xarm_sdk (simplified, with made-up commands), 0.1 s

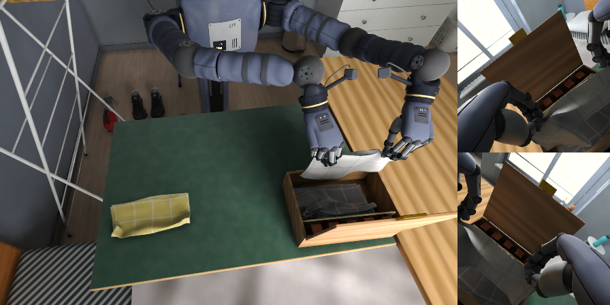R 713 82 244, 10 13 -99, 100 -4 9, 0, tips 16 44 122, 24 56 125, 7 55 124, -10 43 56, -22 42 51. L 749 246 243, 3 -15 -99, -92 37 -9, 0, tips 16 -44 121, 24 -56 125, 6 -54 123, -10 -43 56, -22 -42 51. Base. Camera 997 -274 799, -55 18 -82, 31 95 0
right.set_servo_cartesian([713.5, 82.4, 244.0, 174.6, -7.5, 88.7])
right.set_gripper_position(0)
right.move_thumb(16.3, 44.0, 122.2)
right.move_index(24.2, 55.6, 124.6)
right.move_middle(6.7, 54.7, 123.8)
right.move_ring(-10.2, 43.0, 56.2)
right.move_little(-22.1, 41.6, 51.3)
left.set_servo_cartesian([749.2, 246.1, 243.4, -174.9, -7.6, -112.6])
left.set_gripper_position(0)
left.move_thumb(16.3, -43.8, 121.5)
left.move_index(23.7, -55.7, 124.5)
left.move_middle(6.3, -53.5, 123.3)
left.move_ring(-10.1, -42.7, 56.2)
left.move_little(-21.7, -41.8, 51.1)
base.move(0.0, 0.0, 0.0)

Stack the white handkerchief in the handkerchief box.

right.set_servo_cartesian([715.7, 82.5, 241.8, 174.6, -7.4, 88.7])
right.move_thumb(17.3, 57.8, 116.3)
right.move_index(22.4, 47.9, 121.6)
right.move_middle(6.0, 48.6, 120.6)
right.move_ring(-10.2, 43.1, 56.3)
right.move_little(-21.4, 41.6, 51.9)
left.set_servo_cartesian([751.5, 246.3, 240.2, -175.0, -7.6, -112.5])
left.move_thumb(17.1, -55.0, 116.8)
left.move_index(22.0, -48.0, 121.6)
left.move_middle(5.9, -48.4, 120.4)
left.move_ring(-10.2, -43.0, 56.0)
left.move_little(-21.1, -41.1, 51.3)
